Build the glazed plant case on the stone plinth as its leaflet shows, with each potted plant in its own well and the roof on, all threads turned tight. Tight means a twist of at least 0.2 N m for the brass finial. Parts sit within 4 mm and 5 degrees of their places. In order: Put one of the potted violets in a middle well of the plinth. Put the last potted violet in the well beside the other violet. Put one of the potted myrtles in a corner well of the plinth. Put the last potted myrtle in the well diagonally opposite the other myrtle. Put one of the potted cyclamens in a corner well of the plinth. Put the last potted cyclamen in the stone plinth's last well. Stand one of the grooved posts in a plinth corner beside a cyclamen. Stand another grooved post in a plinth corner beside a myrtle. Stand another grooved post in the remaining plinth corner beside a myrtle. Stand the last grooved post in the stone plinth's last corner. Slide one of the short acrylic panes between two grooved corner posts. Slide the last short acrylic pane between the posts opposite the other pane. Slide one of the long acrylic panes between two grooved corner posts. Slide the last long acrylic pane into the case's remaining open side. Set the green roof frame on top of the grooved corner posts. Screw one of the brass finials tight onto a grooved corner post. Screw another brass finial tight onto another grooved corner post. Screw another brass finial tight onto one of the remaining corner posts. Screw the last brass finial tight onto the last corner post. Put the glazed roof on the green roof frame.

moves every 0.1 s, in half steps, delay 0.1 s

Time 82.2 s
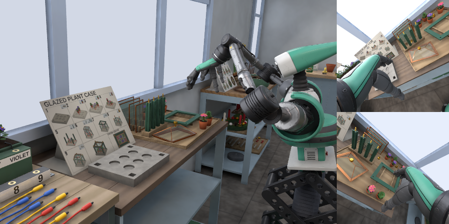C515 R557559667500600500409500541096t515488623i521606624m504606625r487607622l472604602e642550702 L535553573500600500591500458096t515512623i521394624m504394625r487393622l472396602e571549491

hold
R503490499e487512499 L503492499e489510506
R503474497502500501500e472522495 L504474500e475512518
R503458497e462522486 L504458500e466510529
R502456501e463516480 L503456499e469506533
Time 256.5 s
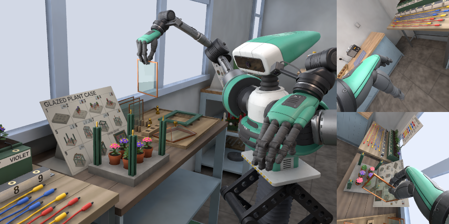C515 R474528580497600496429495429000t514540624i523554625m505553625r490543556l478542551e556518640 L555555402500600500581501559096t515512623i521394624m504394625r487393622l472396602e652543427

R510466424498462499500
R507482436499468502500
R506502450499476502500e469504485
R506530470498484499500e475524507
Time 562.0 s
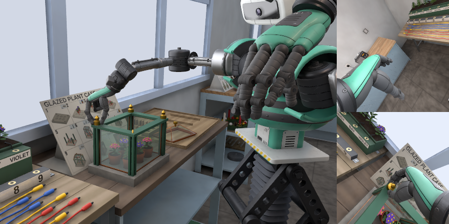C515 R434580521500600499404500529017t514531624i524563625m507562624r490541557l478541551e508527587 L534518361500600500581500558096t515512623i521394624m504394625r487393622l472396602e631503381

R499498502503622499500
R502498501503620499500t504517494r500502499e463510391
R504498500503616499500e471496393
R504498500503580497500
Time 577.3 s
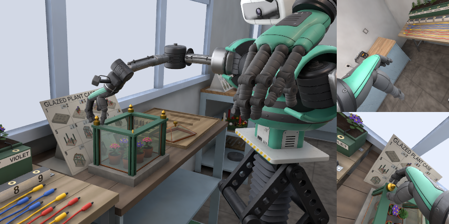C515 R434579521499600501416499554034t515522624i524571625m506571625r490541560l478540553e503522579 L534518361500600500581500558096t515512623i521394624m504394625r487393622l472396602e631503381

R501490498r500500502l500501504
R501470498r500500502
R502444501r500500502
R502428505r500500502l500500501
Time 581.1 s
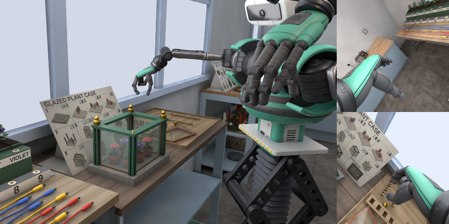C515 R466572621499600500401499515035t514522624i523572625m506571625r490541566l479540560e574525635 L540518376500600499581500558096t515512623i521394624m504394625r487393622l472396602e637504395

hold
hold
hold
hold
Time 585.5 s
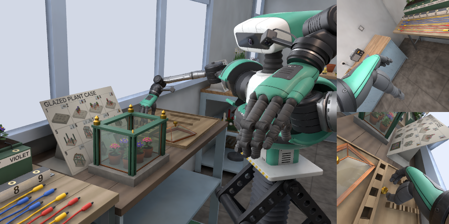C515 R473615648500600500443500418035t514522624i523572625m506571625r490541566l479540560e555545632 L540538375500600500581500558096t515512623i521394624m504394625r487393622l472396602e637523397

hold
hold
R500500500
hold
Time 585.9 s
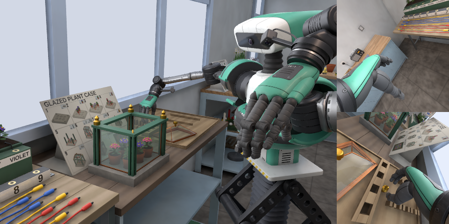C515 R473616649500600500446500416035t514522624i523572625m506571625r490541566l479540560e553546631 L540538375500600500581500558096t515512623i521394624m504394625r487393622l472396602e637523397

hold
R501512498
R502526496
R502538496501502498500
R501540498
R500534500500500500500
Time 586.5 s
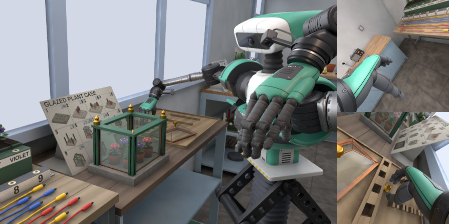C515 R474621648500600500446500416035t514522624i523572625m506571625r490541566l479540560e552546631 L540538375500600500581500558096t515512623i521394624m504394625r487393622l472396602e637523397

R500526500
R500514500
hold
hold
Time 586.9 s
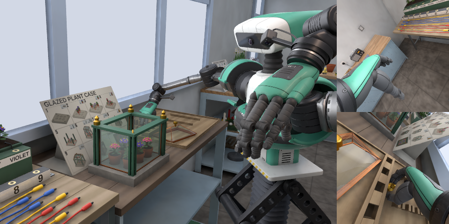C515 R474626648500600500446500416035t515522624i523572625m506571625r490541566l479540560e550548630 L540538375500600500581500558096t515512623i521394624m504394625r487393622l472396602e637523397

Rt501501500
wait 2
Rt501506500i500495500m500495500
Rt500511500i500490500m500490500
Rt500505499i500498500m500498499
Rt501512497i499495499m500495498r500500497l500500498
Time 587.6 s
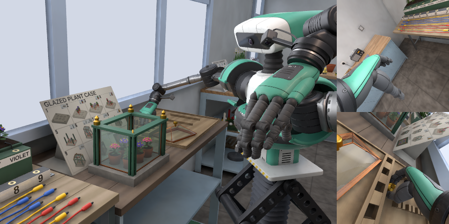C515 R474626648500600500446501416022t515528625i524565625m506564625r490541566l479540560e550548630 L540538375500600500581500558096t515512623i521394624m504394625r487393622l472396602e637523397

Rt502518495i499492498m500492497
Rt501517495i499491498r500500497l501500497
Rr500500497
Rt501516495i499491497m500492497l501500498
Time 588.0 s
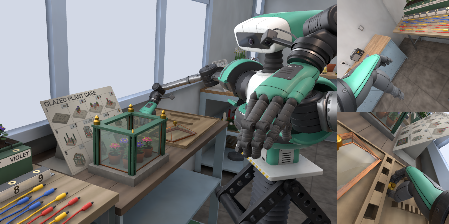C515 R474626648500600500446500416018t515531624i524565625m506564625r490541563l479540557e550548630 L540538375500600500581500558096t515512623i521394624m504394625r487393622l472396602e637523397

Rr500500497l500500498
Rl500500498
Rr499500497l500500498
R502496501
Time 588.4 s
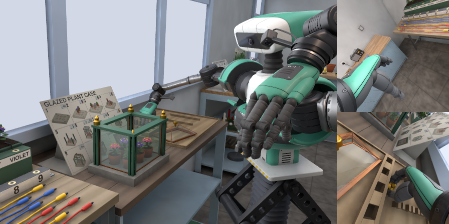C515 R474626648500600500446500416018t515531624i524564625m506564625r491540560l479540554e550548630 L540538375500600500581500558096t515512623i521394624m504394625r487393622l472396602e637523397

R502480501i499492498r500501498l500501498
R500458500
R500434500
R499416497r499501499l500501499
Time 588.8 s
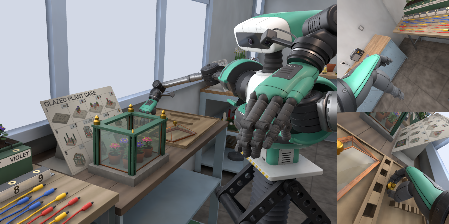C515 R474621648500600500446500416018t515531624i524564625m506564625r490541557l479541552e551547631 L540538375500600500581500558096t515512623i521394624m504394625r487393622l472396602e637523397

R499410491500498500500
R500412480500492500500
R498426458500482500500r500501499
R496438436498474499500
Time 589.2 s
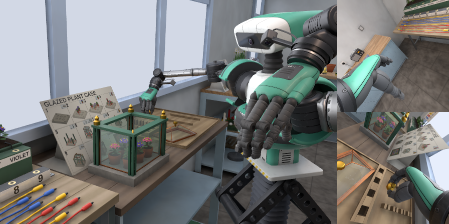C515 R473604646500600501449501414018t515531624i524564625m506564625r490542557l478542551e556543632 L540538375500600500581500558096t515512623i521394624m504394625r487393622l472396602e637523397

R497444414498468499500
R496446405499464497500
R496446401501460498500
R496448401500460500500
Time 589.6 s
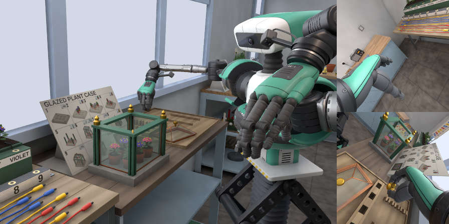C515 R473593629500600501470501405018t515531624i524564625m506564625r490542556l478542551e557542632 L540538375500600500581500558096t515512623i521394624m504394625r487393622l472396602e637523397

R498448400498460499500
R498446402498460499500
R496446401498460499500
R496446401498462499500
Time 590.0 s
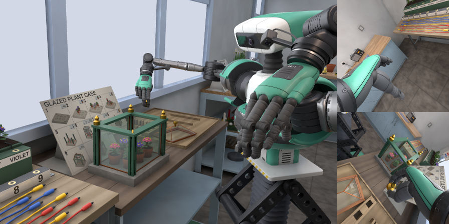C515 R472582609500600501497501400018t515531624i524564625m506564625r490542556l478542551e552542631 L540538375500600500581500558096t515512623i521394624m504394625r487393622l472396602e637523397

R495448398498462499500
R497450399500462500500e440502477
R496454401500460500500e436494471
R496456401500460500500e434492466
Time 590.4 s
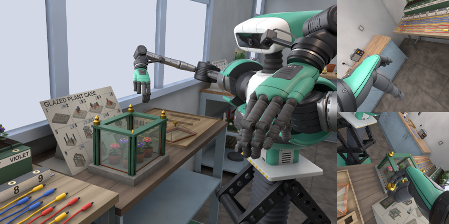C515 R471572589500600501524501403018t515531624i524564625m506564625r490542556l478542551e542544628 L540538375500600500581500558096t515512623i521394624m504394625r487393622l472396602e637523397

R496462401499460497500e433496459
R498466402499462497500e432498454
R496470401498462499500e433496448
R496478401500462500500
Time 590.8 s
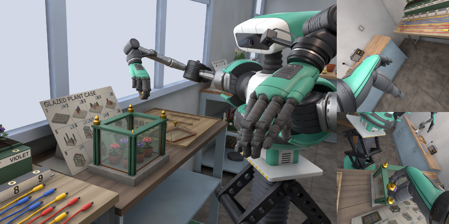C515 R471564569500600500550500413018t515531624i524564625m506564625r490542556l478542551e528542620 L540538375500600500581500558096t515512623i521394624m504394625r487393622l472396602e637523397

R496480401500460500500
R498484402500460500500
R498486402498462499500t503516495m499491497
R498488402498462499500e449482425
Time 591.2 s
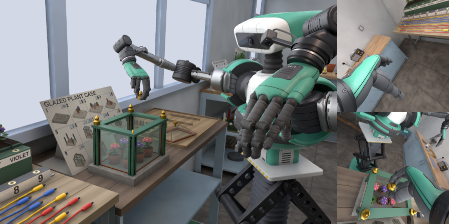C515 R470560549500600500572500430018t515531624i524564625m506564625r490542556l478542551e515542607 L540538375500600500581500558096t515512623i521394624m504394625r487393622l472396602e637523397

R498488402500462500500e455468421
R497486399499460502500e460456414
R497488399499460502500e465456407
R498488402500462500500e474450402
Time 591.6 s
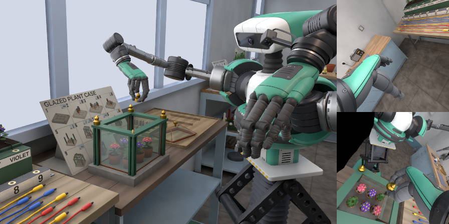C515 R469558529501600500588500452017t516531624i524564625m505562624r490542556l478542551e505536591 L540538375500600500581500558096t515512623i521394624m504394625r487393622l472396602e637523397

R497488403500462500500e482444397
R497486408499464502500e496434394
R499502424499470502500t500516495i498491497m501494497e502448408
R500514444499478502500e501472429
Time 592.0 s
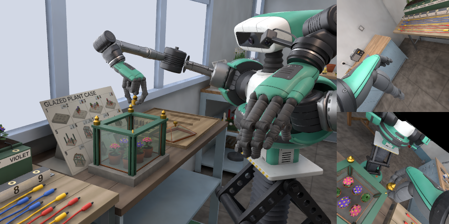C515 R469556510501600501597500476017t516531624i524564625m505562624r490542556l478542551e501525570 L540538375500600500581500558096t515512623i521394624m504394625r487393622l472396602e637523397

R499534465497486501500e498500464
R498554484e492518488
R499556497500498500500e494522504
R500542500e495518507
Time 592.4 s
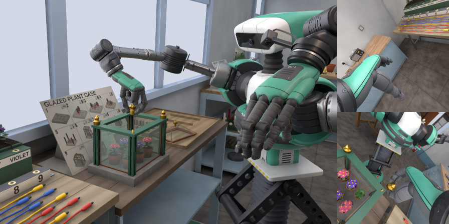C515 R468564503500600500599500485017t515531624i524564625m506563624r490542556l478542551e501524561 L540538375500600500581500558096t515512623i521394624m504394625r487393622l472396602e637523397

R502522501e498508506
R500508500
hold
hold
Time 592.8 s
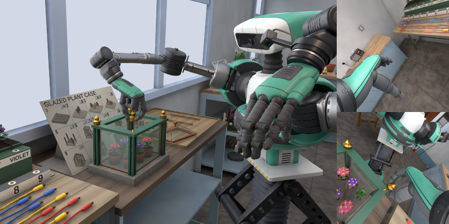C515 R468569503500600500599500485017t515531624i524564625m506563624r490542556l478542551e501526562 L540538375500600500581500558096t515512623i521394624m504394625r487393622l472396602e637523397

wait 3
R502502501t503516495
R503506499
R501510498
R500512500
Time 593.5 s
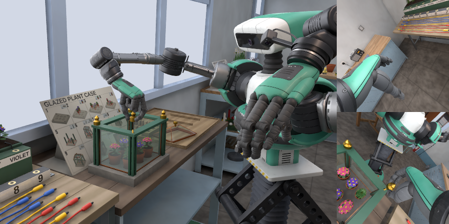C515 R469569503500600500599500485017t516531624i524564625m506563624r490542556l478542551e501526562 L540538375500600500581500558096t515512623i521394624m504394625r487393622l472396602e637523397

R500512500
R500510500
R501510498
R501510498
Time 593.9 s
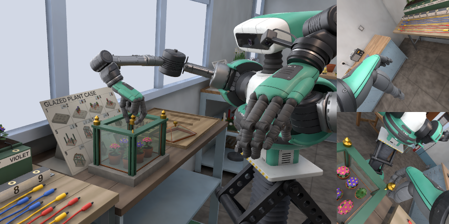C515 R468572503500600500599500485017t516531624i524564625m506563624r490542556l478542551e500527562 L540538375500600500581500558096t515512623i521394624m504394625r487393622l472396602e637523397

R501512498
R500512500
R500512500
R500510500
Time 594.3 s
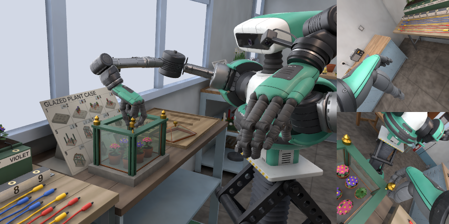C515 R468574503500600500599500485017t516531624i524564625m506563624r490542556l478542551e500528562 L540538375500600500581500558096t515512623i521394624m504394625r487393622l472396602e637523397

R502510501
R502512501
R500512500
R500510500
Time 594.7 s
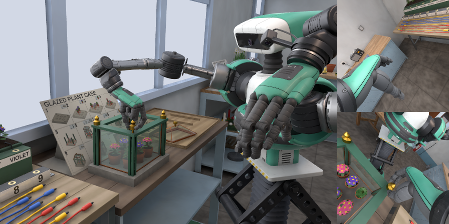C515 R469577503500600500599500485017t516531624i524564625m506563624r490542556l478542551e500529563 L540538375500600500581500558096t515512623i521394624m504394625r487393622l472396602e637523397

R500510500
R500512500
R500510500
R500498500
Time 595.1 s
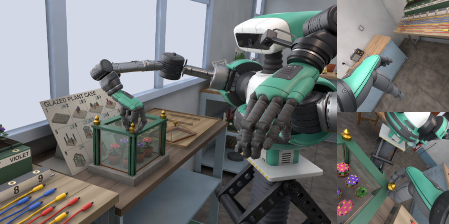C515 R469579503500600500599500485017t516531624i524564625m506563624r490542556l478542551e500531563 L540538375500600500581500558096t515512623i521394624m504394625r487393622l472396602e637523397

hold
hold
hold
hold
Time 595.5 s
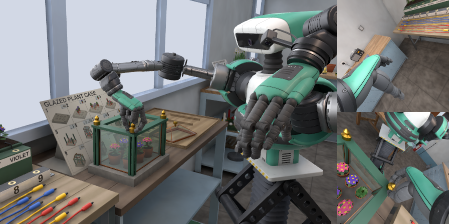C515 R468579503500600500599500485017t516531624i524564625m506563624r490542556l478542551e500531562 L540538375500600500581500558096t515512623i521394624m504394625r487393622l472396602e637523397

hold
R502500501500518500500
R503500503500542500500t502517494
R503498503500578500500e510492580
R503498503499604502500
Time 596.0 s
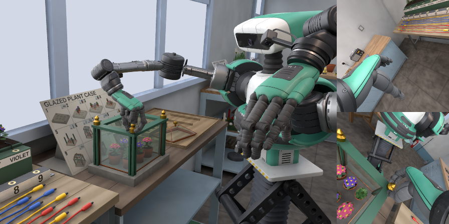C515 R469579503500600500596500472017t515531624i524564625m506563624r490542556l478542551e500531566 L540538375500600500581500558096t515512623i521394624m504394625r487393622l472396602e637523397

R503498503499620502500e532484622
R504498502497624501500e543478615
R504498502498626499500
R502498501497624501500e554458583
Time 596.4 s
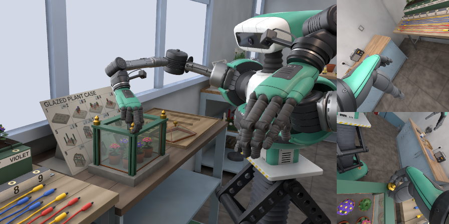C515 R469579503499600502550502414017t515531624i524564625m506563624r490542556l478542551e505527587 L540538375500600500581500558096t515512623i521394624m504394625r487393622l472396602e637523397

R503498499497612501500
R503498499497600501500e545434527
R501498498497592501500
R501498498499588502500
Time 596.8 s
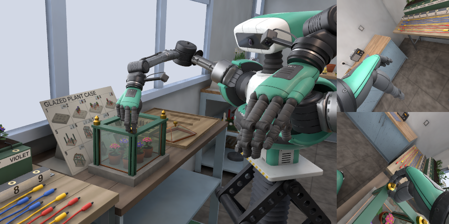C515 R469579504500600501475501403017t515531624i524564625m506563624r490542556l478542551e515518599 L540538375500600500581500558096t515512623i521394624m504394625r487393622l472396602e637523397

R501498498502586501500
R500498500502588501500e512446462
R500498500502594501500t504517494i497491497m500492497e489488469
R500498500501600503500e472510464
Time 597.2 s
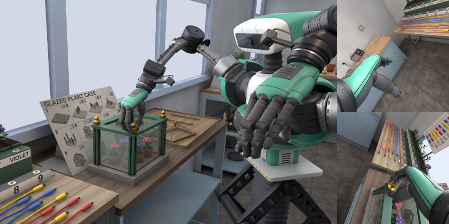C515 R469579504501600501425502434017t515532624i524564625m506563624r490542556l478542551e520504594 L540538375500600500581500558096t515512623i521394624m504394625r487393622l472396602e637524397

R498498499501608503500
R498498499501618503500
R499498497502622501500e482468382
R499498497502624501500
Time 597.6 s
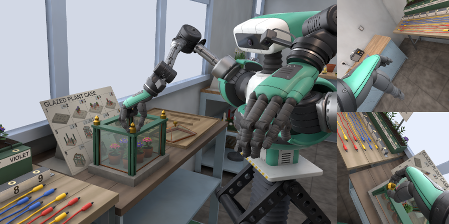C515 R469579504501600500400501502017t516531624i523564625m506563624r490542556l478542551e515503583 L540538375500600500581500558096t515512623i521394624m504394625r487393622l472396602e637524397

R498498499502624501500e486496384
R500498500502620501500e475526403
R500498500502582501500
hold
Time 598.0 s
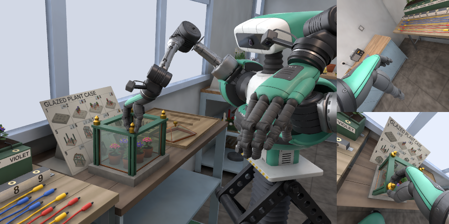C515 R469579503500600500435500576017t516531624i523564625m506563624r490542556l478542551e511502561 L540538375500600500581500558096t515512623i521394624m504394625r487393622l472396602e637524397

R499498502502508501500
hold
hold
R500498500500498500500t501510498i499495499m500496499
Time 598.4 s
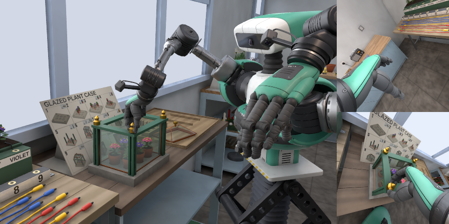C515 R469579503500600501448499585017t516531624i523564625m506563624r490542556l478542551e510505558 L540538375500600500581500558096t515512623i521394624m504394625r487393622l472396602e637523397

R500498500500494500500t500501500i500499500m500499500
R500496500500482500500t500499500i500501500m500501500
R500494500500464500500t500499500i500501500m500502500
R500494500498430499500t500499500i500502500
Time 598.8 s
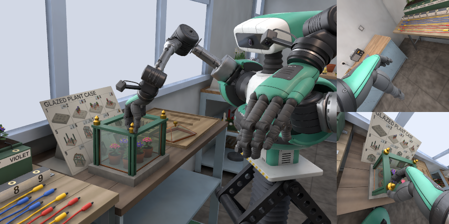C515 R469579503500600501443499582021t516529624i523565625m506564625r490542556l478542551e510504559 L540538375500600500581500558096t515512623i521394624m504394625r487393622l472396602e637523397

R500496500498402499500t500498500i500503500m500502500
R502498501500384500500t500497499m500503499
R502498501500380500500m500503499e518514612
R502498501500380500500t500499500i500500499m500501500
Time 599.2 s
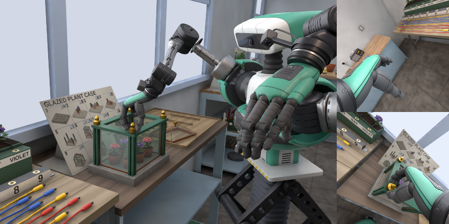C515 R469578503501600501407500536026t516527624i523568625m506567624r490542556l478542551e512504574 L540538375500600500581500558096t515512623i521394624m504394625r487393622l472396602e637524397

R500500500500382500500t500498501i500501500m500501501r500500503l500499501e521540606
R500500500498388499500m500501501r500499504l501498505
R499500502498396499500m500502501r500498507l500499504
R499498502498402499500t500499500r500500504l500499502e507546551
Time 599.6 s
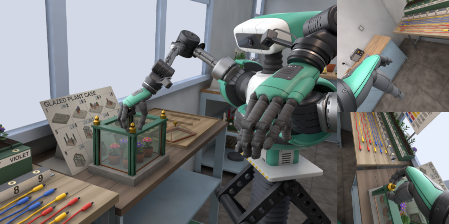C515 R469578503500600502410501457030t515524624i523569625m506569625r490542559l478540553e515511594 L540538375500600500581500558096t515512623i521394624m504394625r487393622l472396602e637524397

R500500500498406499500r500501503l500500502
R498500499498406499500r500500502e481580520
R497502501499402497500e465606505
R497504503499396497500r500499501l500500502
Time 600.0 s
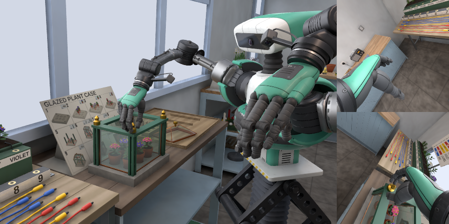C515 R469577503499600502455501411032t515523624i523570625m506570625r490542564l478540557e515522601 L540538375500600500581500558096t515512623i521394624m504394625r487393622l472396602e637524397

R497502501499388497500r500499501
R501500498499382497500r500499501
R503498497500380496500r500500501l501500501e455520410
R503500497500380496500r500500501
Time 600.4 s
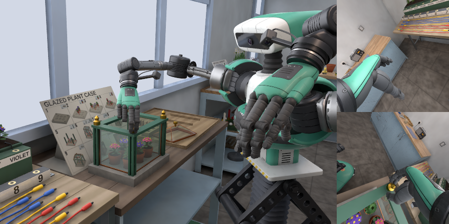C515 R469578504499600501528501404032t515523624i523570625m506570625r490540565l478540558e507536594 L540538375500600500581500558096t515512623i521394624m504394625r487393622l472396602e637523397

R502502496501380498500e464500383
R501506498501382498500l500499501
R501504498501416498500e485492411
R503502499
